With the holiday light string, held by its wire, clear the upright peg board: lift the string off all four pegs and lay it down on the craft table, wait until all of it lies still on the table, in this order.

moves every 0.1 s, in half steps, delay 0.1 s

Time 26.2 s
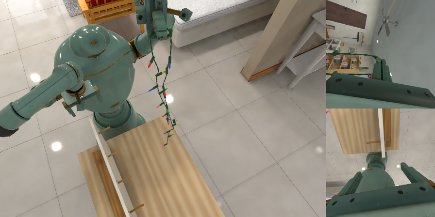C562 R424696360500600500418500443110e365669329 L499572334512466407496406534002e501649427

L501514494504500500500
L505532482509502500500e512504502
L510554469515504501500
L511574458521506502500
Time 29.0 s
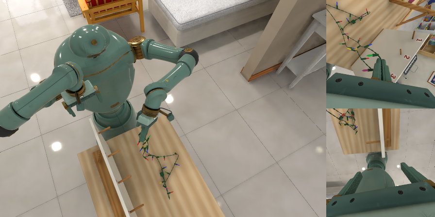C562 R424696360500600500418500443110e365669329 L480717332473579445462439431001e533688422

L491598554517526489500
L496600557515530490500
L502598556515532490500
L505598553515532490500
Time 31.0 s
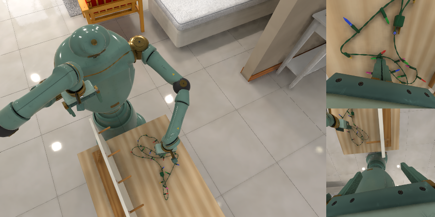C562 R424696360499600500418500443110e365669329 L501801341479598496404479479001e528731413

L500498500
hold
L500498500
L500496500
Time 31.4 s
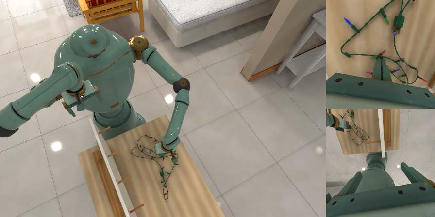C562 R424696360499600500418500443110e365669329 L501801341479598496404479479001e528731413

hold
hold
hold
L499500502500500500523
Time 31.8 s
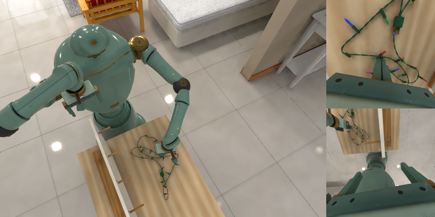C562 R424696360499600500418500443110e365669329 L501800341479598496404479479001e528731413

hold
hold
hold
L500492500498500499505
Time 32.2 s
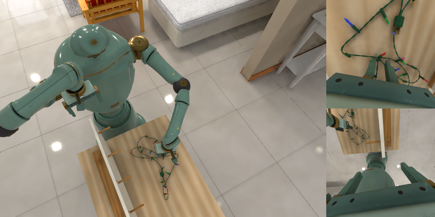C562 R424696360500600500418500443110e365669329 L501801341479598496404479479024e528731413

L504480502
L508462502500500500511
L510440503
L510420503500500500532
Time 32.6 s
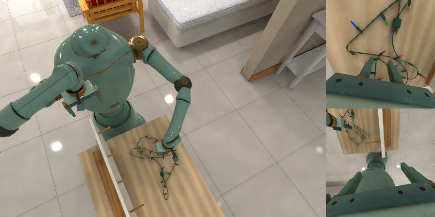C562 R424696360499600500418500443110e365669329 L503793342480598495404479479040e531726414

L508406502
L505402503502500501529
L504406502
L504420502500500500511
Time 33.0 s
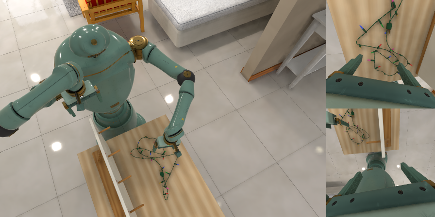C562 R424696360499600500418500443110e365669329 L505772342480598495404479479100e533715415

L502442501
L500464500
L500484500
hold
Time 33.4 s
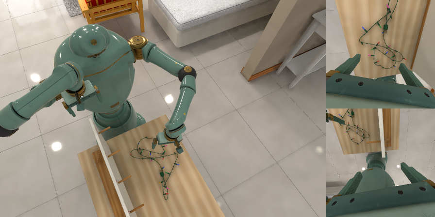C562 R424696360499600500418500443110e365669329 L505763342480598495404479479110e533710415

hold
L499498502
hold
hold
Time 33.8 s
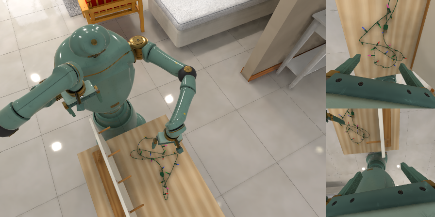C562 R424696360500600500418500443110e365669329 L505763342480598495404479479110e533710415

hold
hold
hold
hold
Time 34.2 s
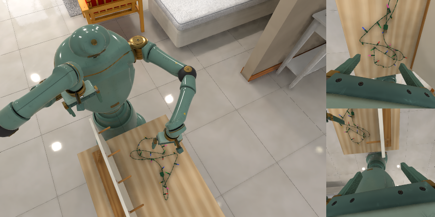C562 R424696360500600500418500443110e365669329 L505763342480598495404479479110e533710415

hold
hold
hold
hold
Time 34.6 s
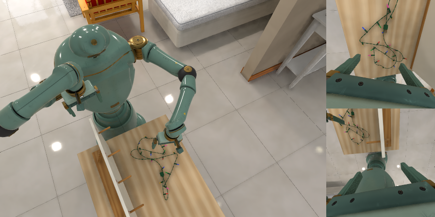C562 R424696360499600500418500443110e365669329 L505763342480598495404479479110e533710415

hold
hold
hold
hold
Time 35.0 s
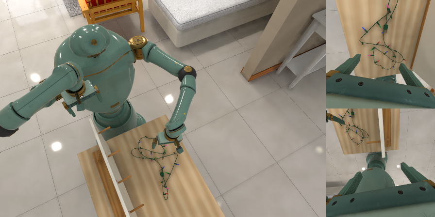C562 R424696360499600500418500443110e365669329 L505763342480598495404479479110e533710415

hold
hold
hold
hold
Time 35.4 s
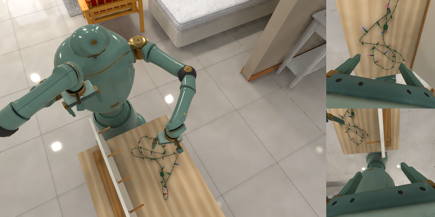C562 R424696360499600500418500443110e365669329 L505763342480598495404479479110e533710415

hold
hold
hold
hold
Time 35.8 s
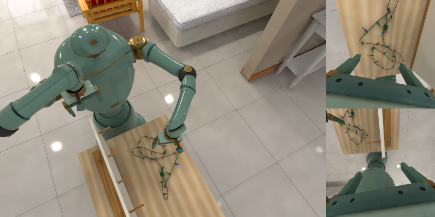C562 R424696360499600500418500443110e365669329 L505763342480598495404479479110e533710415

hold
hold
hold
hold
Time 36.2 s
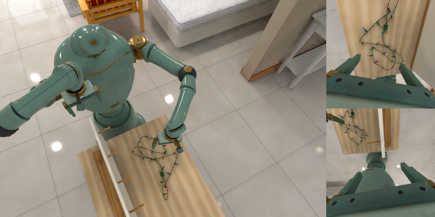C562 R424696360500600500418500443110e365669329 L505763342480598495404479479110e533710415

hold
hold
hold
hold
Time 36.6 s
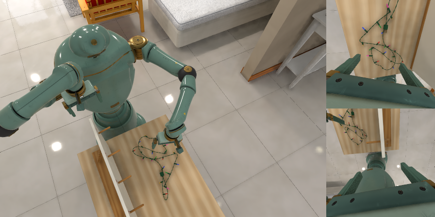C562 R424696360499600500418500443110e365669329 L505763342480598495404479479110e533710415

hold
hold
hold
hold
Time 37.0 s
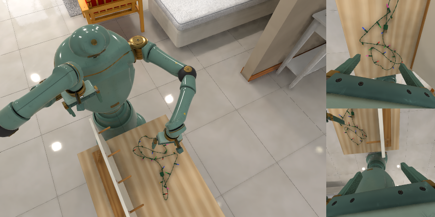C562 R424696360499600500418500443110e365669329 L505763342480598495404479479110e533710415

hold
hold
hold
hold
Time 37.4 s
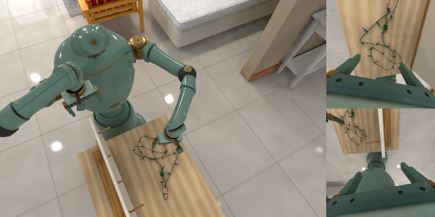C562 R424696360499600500418500443110e365669329 L505763342480598495404479479110e533710415

hold
hold
hold
hold
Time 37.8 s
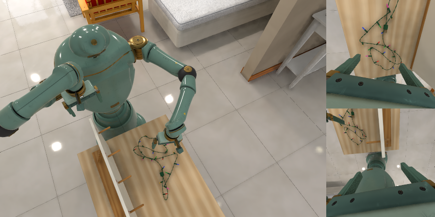C562 R424696360499600500418500443110e365669329 L505763342480598495404479479110e533710415

hold
hold
hold
hold
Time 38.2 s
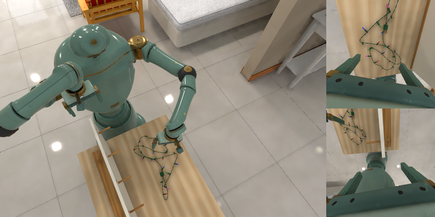C562 R424696360500600500418500443110e365669329 L505763342480598495404479479110e533710415

hold
hold
hold
hold
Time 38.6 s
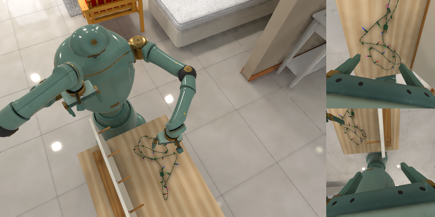C562 R424696360499600500418500443110e365669329 L505763342480598495404479479110e533710415

hold
hold
hold
hold
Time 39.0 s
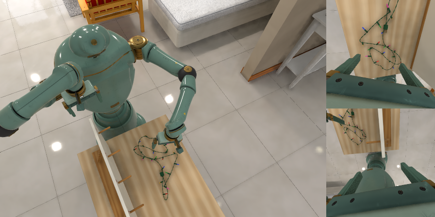C562 R424696360499600500418500443110e365669329 L505763342480598495404479479110e533710415

hold
hold
hold
hold
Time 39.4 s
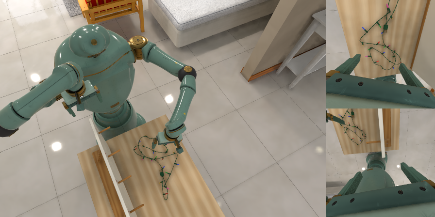C562 R424696360499600500418500443110e365669329 L505763342480598495404479479110e533710415

hold
hold
hold
hold
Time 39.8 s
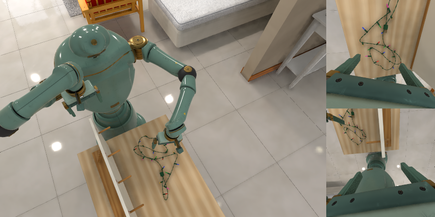C562 R424696360499600500418500443110e365669329 L505763342480598495404479479110e533710415

hold
hold
hold
hold
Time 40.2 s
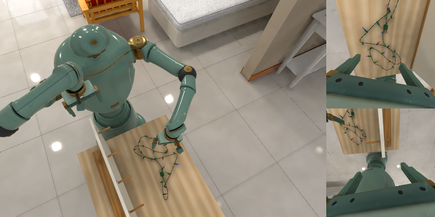C562 R424696360500600500418500443110e365669329 L505763342480598495404479479110e533710415

hold
hold
hold
hold
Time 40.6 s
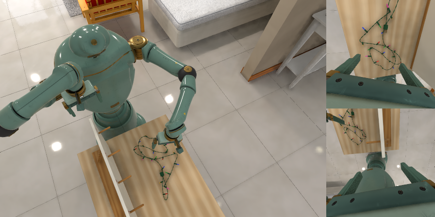C562 R424696360499600500418500443110e365669329 L505763342480598495404479479110e533710415

hold
hold
hold
hold
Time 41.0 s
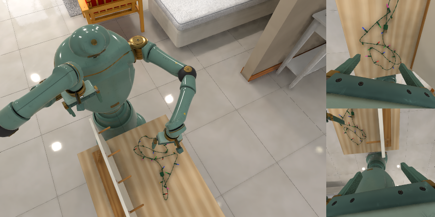C562 R424696360499600500418500443110e365669329 L505763342480598495404479479110e533710415

hold
hold
hold
hold
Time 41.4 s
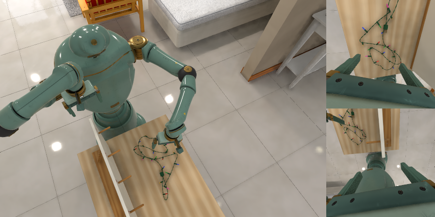C562 R424696360499600500418500443110e365669329 L505763342480598495404479479110e533710415

hold
hold
hold
hold
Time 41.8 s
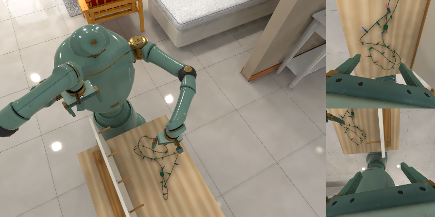C562 R424696360499600500418500443110e365669329 L505763342480598495404479479110e533710415

done
